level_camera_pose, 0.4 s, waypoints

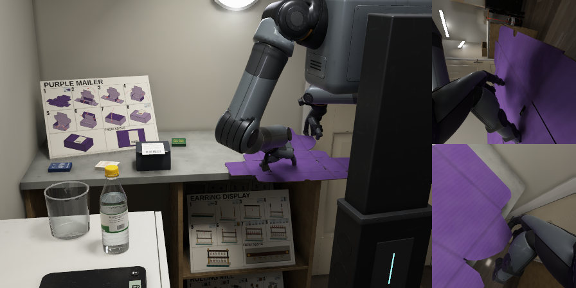R 418 574 1745, 17 92 -35, -13 37 92, 34, tips 17 12 111, 27 81 112, 6 44 75, -13 40 67. L 239 589 1522, -11 69 72, -97 7 -22, 72, tips 17 13 121, 29 -107 123, 6 -44 75, -13 -40 67. Base. Camera 1457, 1 33 95, 100 -2 0
R605644686517592465487537592034t500500500i500500500m500500500r500500500 L560647631489569572403507478072t500500500i500500500m500500500r500500500 B500500500

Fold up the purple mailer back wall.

R607629681523593470467536587034t500500501i500499500 L560650630490570570403508478057t512496500i500503501
